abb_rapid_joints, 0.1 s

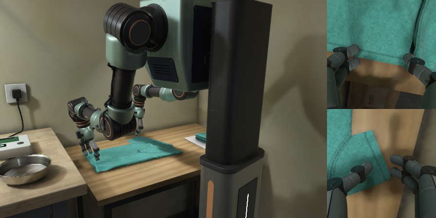R joints 37 -3 49 6 -80 1, 628 -179 47, 10 14 -98, 99 -1 10, 27, tips 0 -23 145, 12 21 146, -12 21 147. L joints 18 -7 76 5 -94 2, 518 135 36, 0 -20 -98, -100 1 0, 70, tips 0 44 146, 12 -43 147, -12 -43 147. Torso joints 774. Base. Camera -493 638 520, 71 -66 -24, -68 -73 1
T_ROB_R: MoveAbsJ [37.2,-2.7,49.5,6.0,-80.5,0.7], vmax, fine, tool0;
T_ROB_R: g_MoveTo 26.7;
T_ROB_R: Set_thumb [0.0,-22.5,145.4];
T_ROB_R: Set_index [11.5,21.4,146.5];
T_ROB_R: Set_middle [-11.5,21.2,146.7];
T_ROB_L: MoveAbsJ [18.5,-7.3,76.0,4.9,-94.1,2.3], vmax, fine, tool0;
T_ROB_L: g_MoveTo 69.6;
T_ROB_L: Set_thumb [0.0,43.9,145.6];
T_ROB_L: Set_index [11.5,-42.6,146.9];
T_ROB_L: Set_middle [-11.5,-43.0,146.8];
Set_torso [774.5];
Set_base [0.0,0.0,0.0];

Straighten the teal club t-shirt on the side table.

T_ROB_R: MoveAbsJ [37.3,-2.7,49.3,5.7,-80.5,1.0], vmax, fine, tool0;
T_ROB_R: g_MoveTo 32.2;
T_ROB_R: Set_thumb [0.0,-25.5,145.4];
T_ROB_R: Set_index [11.5,24.4,146.5];
T_ROB_R: Set_middle [-11.5,24.2,146.7];
T_ROB_L: MoveAbsJ [19.2,-7.5,75.0,4.5,-93.8,2.1], vmax, fine, tool0;
T_ROB_L: g_MoveTo 54.9;
T_ROB_L: Set_thumb [0.0,34.4,145.6];
T_ROB_L: Set_index [11.5,-33.6,146.9];
T_ROB_L: Set_middle [-11.5,-33.5,146.8];
Set_base [-0.1,0.1,0.0];
